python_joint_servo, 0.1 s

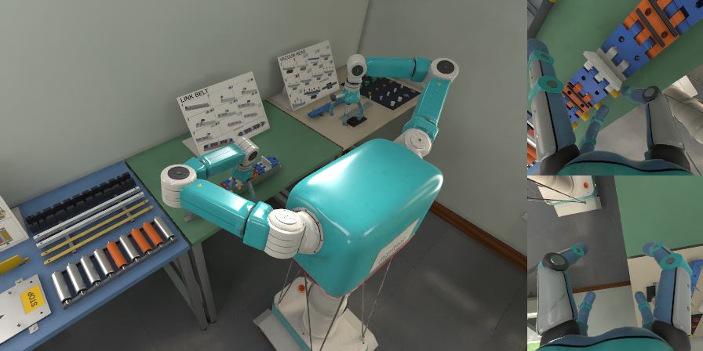R joints 116 92 -99 117 114 -89 99, 373 -362 249, -1 -2 -100, 58 -81 1, 96, tips 0 -55 123, 55 0 123, 0 54 123, -55 0 123. L joints 85 47 -82 112 -104 79 -1, 448 134 81, 22 1 -97, 8 -100 1, 29, tips 0 20 123, 96 0 109, 0 -22 123, -95 0 110. Torso joints 442. Base. Camera -261 594 951, 55 -45 -70, -62 -79 2
right.servo_j([2.019, 1.600, -1.734, 2.044, 1.993, -1.547, 1.721])
right.gripper.move(0.096)
right.move_thumb(0.000, -0.055, 0.123)
right.move_index(0.055, 0.000, 0.123)
right.move_middle(0.000, 0.054, 0.123)
right.move_ring(-0.055, 0.000, 0.123)
left.servo_j([1.491, 0.824, -1.429, 1.956, -1.808, 1.375, -0.023])
left.gripper.move(0.029)
left.move_thumb(0.000, 0.020, 0.123)
left.move_index(0.096, 0.000, 0.109)
left.move_middle(0.000, -0.022, 0.123)
left.move_ring(-0.095, 0.000, 0.110)
torso.move(0.442)
base.move(0.000, 0.000, 0.000)

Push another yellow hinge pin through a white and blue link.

left.servo_j([1.545, 0.828, -1.385, 1.884, -1.724, 1.411, -0.103])
left.gripper.move(0.028)
left.move_index(0.096, 0.000, 0.110)
left.move_middle(0.000, -0.020, 0.123)
left.move_ring(-0.097, 0.000, 0.108)
